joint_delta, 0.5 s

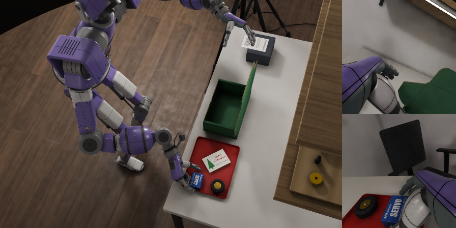R joints 31 38 -28 99 -19 -72 142, 543 -351 26, 74 4 -67, 6 -100 0, 52, tips 15 1 124, 16 93 126, 6 43 74, -10 40 66. L joints 39 49 -10 110 62 -45 62, 561 208 236, 29 -81 -50, -94 -34 0, 96, tips 15 12 123, 21 -106 124, 4 -106 125, -13 -107 122. Torso joints 459. Base. Camera 786 -908 1654, -24 44 -87, 94 34 -9

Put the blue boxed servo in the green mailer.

R500500500500501499499486t500510500i500490499m500500500r500500501 L500500500500500500500500 B500500500
